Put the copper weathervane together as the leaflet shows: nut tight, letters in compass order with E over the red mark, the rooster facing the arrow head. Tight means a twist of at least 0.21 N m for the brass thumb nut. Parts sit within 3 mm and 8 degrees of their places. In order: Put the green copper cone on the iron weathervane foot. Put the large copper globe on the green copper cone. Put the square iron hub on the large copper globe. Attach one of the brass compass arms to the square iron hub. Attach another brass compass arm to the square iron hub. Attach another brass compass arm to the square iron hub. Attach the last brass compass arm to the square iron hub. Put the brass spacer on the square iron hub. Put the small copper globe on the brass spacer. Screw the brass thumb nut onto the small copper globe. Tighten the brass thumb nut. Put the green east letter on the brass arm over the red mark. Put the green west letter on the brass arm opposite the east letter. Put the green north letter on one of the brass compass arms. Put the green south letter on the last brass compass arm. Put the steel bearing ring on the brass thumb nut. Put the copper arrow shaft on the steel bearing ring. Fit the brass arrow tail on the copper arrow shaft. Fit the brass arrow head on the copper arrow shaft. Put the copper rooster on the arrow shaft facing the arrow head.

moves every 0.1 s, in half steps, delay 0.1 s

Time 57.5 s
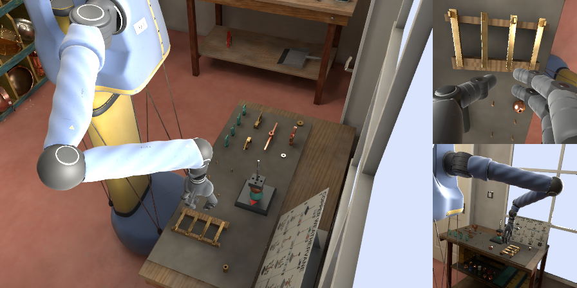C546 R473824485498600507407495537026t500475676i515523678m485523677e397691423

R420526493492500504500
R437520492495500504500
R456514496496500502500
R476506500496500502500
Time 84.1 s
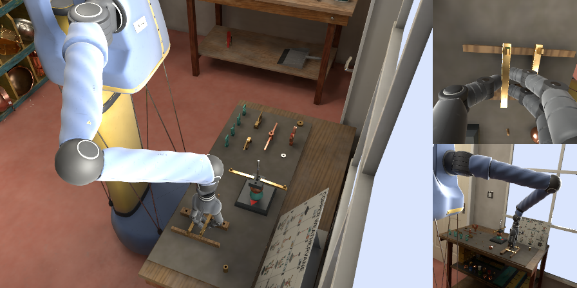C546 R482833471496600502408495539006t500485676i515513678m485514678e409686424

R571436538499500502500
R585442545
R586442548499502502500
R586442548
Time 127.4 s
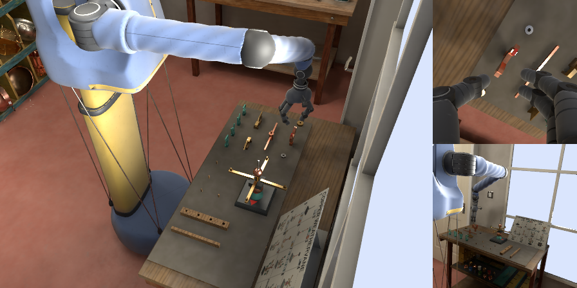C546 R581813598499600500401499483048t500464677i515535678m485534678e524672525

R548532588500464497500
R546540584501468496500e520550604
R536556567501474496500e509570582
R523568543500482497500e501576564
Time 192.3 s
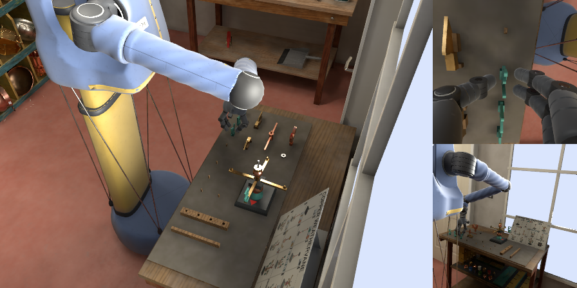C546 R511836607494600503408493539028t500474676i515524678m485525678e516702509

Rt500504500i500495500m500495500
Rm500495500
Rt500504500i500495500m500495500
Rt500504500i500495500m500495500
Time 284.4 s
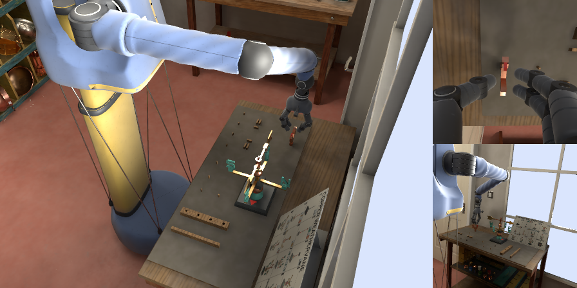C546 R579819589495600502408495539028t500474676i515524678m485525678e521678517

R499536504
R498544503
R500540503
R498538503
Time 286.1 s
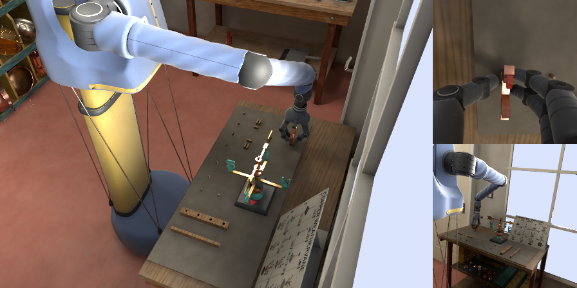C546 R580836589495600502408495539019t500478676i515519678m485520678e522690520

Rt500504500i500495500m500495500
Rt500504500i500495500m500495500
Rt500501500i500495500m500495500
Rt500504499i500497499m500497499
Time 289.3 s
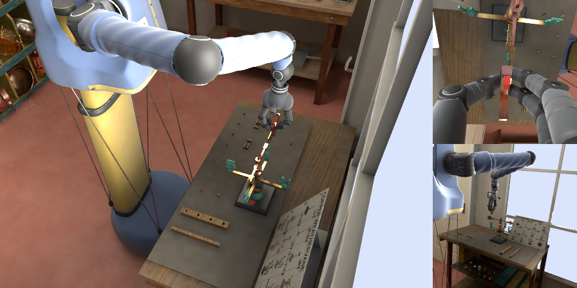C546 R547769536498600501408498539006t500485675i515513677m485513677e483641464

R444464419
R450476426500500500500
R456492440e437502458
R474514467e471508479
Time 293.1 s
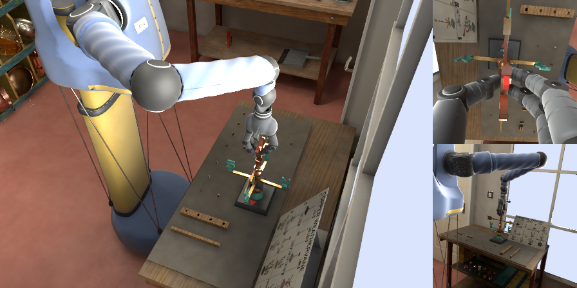C546 R533775511500600500407499538006t500485675i515513677m485513677e459645445

Rt500499500i500501500m500501500
R498502503t500497500i500503500m500503500
Rt500497500i500504500m500504500
Rt500493500i500508500m500508500
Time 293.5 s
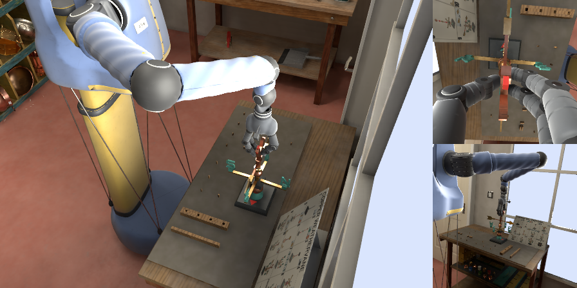C546 R533775511500600500407499538010t500482676i515515678m485515678e459645445

Rt500493500
Rt500496500
Ri500503500
Rm500501500
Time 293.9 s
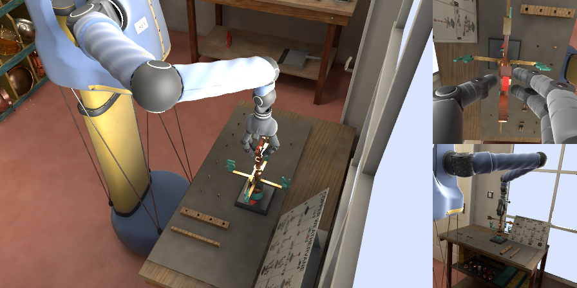C546 R533775511500600500408499538024t500475676i515522678m485522678e459645445

Rm500501500
Rt500499500
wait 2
R498474503e494486501
R498448503e489470502
R499424504e481464499
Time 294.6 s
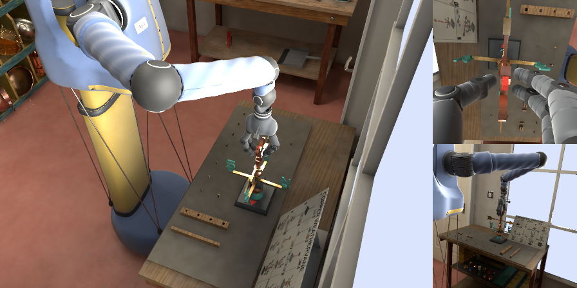C546 R533774511500600500408499538026t500475676i515524678m485523678e459644445

R499414504t500495500i500505500m500505500e478462499
R490406508t500487500i500513500m500513500e474454502
R476406513t500479500i500521500m500521500e468454500
R452416523t500475500i500526500m500526500e462462495
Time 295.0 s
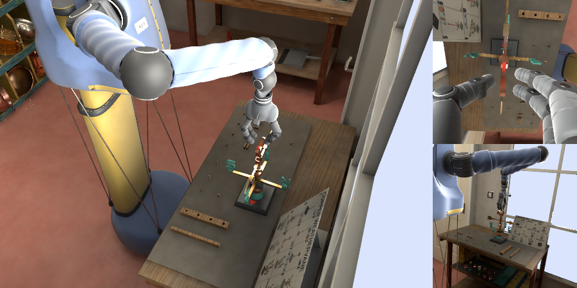C546 R532757511500600501407500538035t500470676i515528678m485528678e454634445

R431432532t500473500i500528500m500528500e457466492
R414454540t500477500i500524500m500524500e457450502
R406468544e457456502
R409476543e460478494
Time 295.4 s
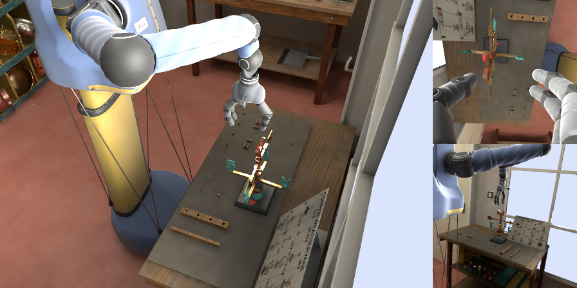C546 R519742517501600500407500538096t500440677i515559679m485558679e445624444

R416480539t500498500e464492489
R434486532
R454490524
R475494514500500503500
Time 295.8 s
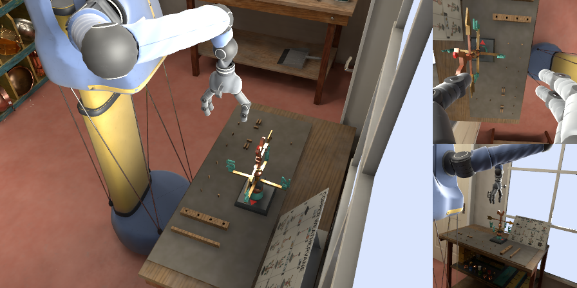C546 R501738524501600500407501538110t500433677i515566678m485565678e438620443

hold
hold
hold
hold
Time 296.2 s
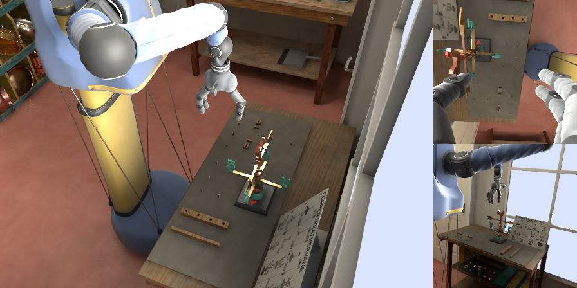C546 R498738525500600500407500538110t500433677i515566678m485566678e437619443

hold
hold
hold
hold
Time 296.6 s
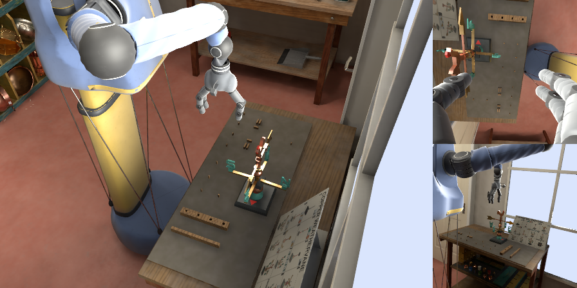C546 R498738525500600500407499538110t500433677i515566678m485566678e437619443

hold
hold
hold
hold
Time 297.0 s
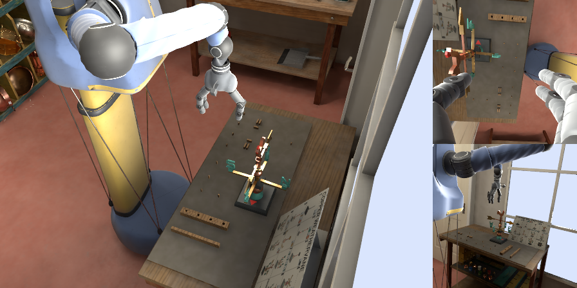C546 R498738525499600500407499538110t500433677i515566678m485566678e437619443

done
